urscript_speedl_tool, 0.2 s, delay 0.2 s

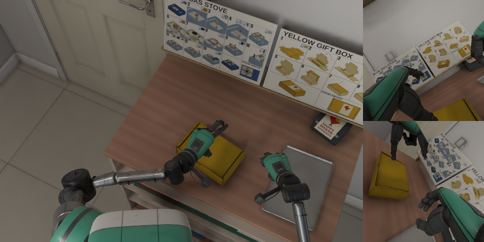R 278 1283 538, 7 96 26, -32 -23 92, 24, tips 15 27 124, 24 66 125, 6 67 126, -10 40 66, -21 39 60. L 103 1252 637, 46 74 48, -40 66 -63, 96, tips 15 12 123, 24 -106 124, 6 -106 125, -10 -40 66, -22 -39 59. Base. Camera 1437, -1 87 49, 100 2 0

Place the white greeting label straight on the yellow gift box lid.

speedl(in_tool([0.000, 0.000, 0.000, 0.00, 0.00, 0.00]), a=5) # right
rq_move(192) # right
set_thumb([0.000, 0.000, 0.000]) # right
set_index([0.000, 0.000, 0.000]) # right
set_middle([0.000, 0.000, 0.000]) # right
set_ring([0.000, 0.000, 0.000]) # right
set_little([0.000, 0.000, 0.000]) # right
speedl(in_tool([0.000, 0.000, 0.000, 0.00, 0.00, 0.00]), a=5) # left
rq_move(0) # left
set_thumb([0.000, 0.000, 0.000]) # left
set_index([0.000, 0.000, 0.000]) # left
set_middle([0.000, 0.000, 0.000]) # left
set_ring([0.000, 0.000, 0.000]) # left
set_little([0.000, 0.000, 0.000]) # left
set_base([0.075, -0.204, -0.01])
